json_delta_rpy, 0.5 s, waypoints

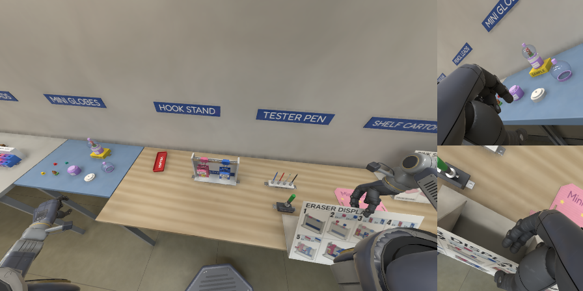R 284 -570 257, -59 31 -75, 73 -21 -66, 32, tips 15 23 125, 23 70 126, 7 70 126, -10 40 66, -21 39 59. L 451 677 147, 54 20 -82, -76 -29 -58, 25, tips 15 -19 125, 15 -74 125, 6 -43 75, -10 -40 66, -21 -39 60. Base. Camera 112 -7 830, 70 -6 -71, -8 -100 0

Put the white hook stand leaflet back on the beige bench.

{"right": {"position": {"x": -5.1, "y": 2.5, "z": -6.0}, "rotation": {"roll": 0.0, "pitch": 0.1, "yaw": 0.0}, "grip": 0.11, "thumb": {"thumb_x": 0.2, "thumb_y": 10.8, "thumb_z": 0.0}, "index": {"index_x": 0.0, "index_y": -12.0, "index_z": 0.1}, "middle": {"middle_x": 0.0, "middle_y": -12.6, "middle_z": 0.1}, "ring": {"ring_x": 0.0, "ring_y": 0.0, "ring_z": -0.2}, "little": {"little_x": -0.6, "little_y": -0.1, "little_z": 0.0}}, "left": {"position": {"x": 0.5, "y": -0.1, "z": -0.2}, "thumb": {"thumb_x": -0.1, "thumb_y": -0.3, "thumb_z": 0.0}, "index": {"index_x": -0.9, "index_y": 0.0, "index_z": 0.1}, "middle": {"middle_x": -0.1, "middle_y": 0.0, "middle_z": 0.1}, "ring": {"ring_x": -0.1, "ring_y": 0.2, "ring_z": 0.4}, "little": {"little_x": 0.5, "little_y": 0.1, "little_z": -0.6}}, "base": {"forward": 0.1, "left": -0.1, "turn_left": 0.0}}
